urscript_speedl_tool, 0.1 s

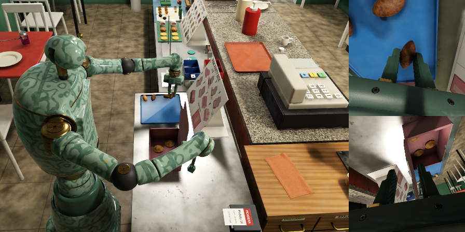R 97 981 902, -12 82 56, -99 -11 -5, 35. L 22 1150 1526, -8 96 -27, 94 -2 -34, 24. Base. Camera 2045, 2 66 76, 100 -3 0

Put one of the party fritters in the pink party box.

speedl(in_tool([0.000, 0.000, 0.000, 0.00, 0.00, 0.00]), a=5) # right
rq_move(174) # right
speedl(in_tool([-0.233, 0.049, -0.018, -0.24, -0.01, -0.95]), a=5) # left
rq_move(204) # left
set_base([0.000, 0.000, 0.00])
